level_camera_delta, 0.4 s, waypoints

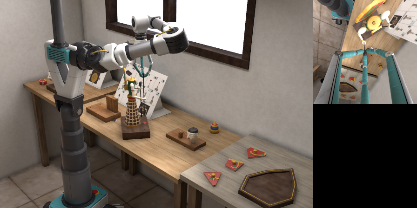R -72 722 1968, 5 100 0, 80 -4 60, 8, tips 0 -10 200, 10 6 200, -9 6 200. Base. Camera 1104, 0 42 91, 100 0 0

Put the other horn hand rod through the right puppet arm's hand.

R500577497500500500492t500514495i485489493m515490493 B500500500
